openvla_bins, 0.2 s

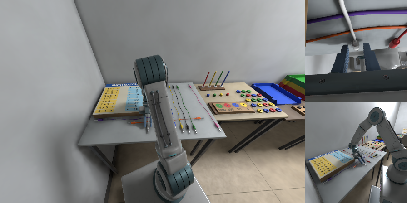R -31 154 664, 1 100 -9, 100 -1 0, 26. Base. Head -23 43. Camera 587, 0 -73 -68

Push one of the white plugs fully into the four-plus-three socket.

128 131 130 128 128 128 60 128 128 128 128 128
